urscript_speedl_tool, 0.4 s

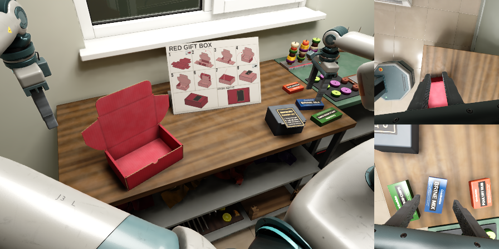R 567 675 967, 0 100 0, -7 0 100, 83. L -359 438 510, 0 100 0, -62 0 79, 30. Base. Camera 751, 0 67 74, 100 0 0

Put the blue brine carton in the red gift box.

speedl(in_tool([0.002, -0.005, 0.103, 0.00, 0.00, 0.02]), a=5) # right
rq_move(89) # right
speedl(in_tool([0.000, 0.000, 0.000, 0.00, 0.00, 0.00]), a=5) # left
rq_move(196) # left
set_base([0.000, 0.000, 0.000])
